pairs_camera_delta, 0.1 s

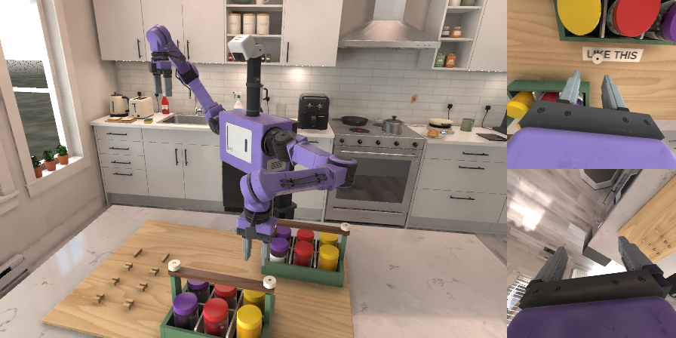R -373 -318 1244, -2 93 36, 61 30 -73, 94. L 7 238 816, -2 93 37, -93 -15 33, 41. Base. Camera 1564, 2 -93 -36

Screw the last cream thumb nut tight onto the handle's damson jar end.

R: position x=+0 y=+0 z=+0 | L: position x=-14 y=+6 z=-3 rotation rx=+0.0 ry=-6.5 rz=-2.4 | base forward=+0 left=+0 turn_left=+0.0
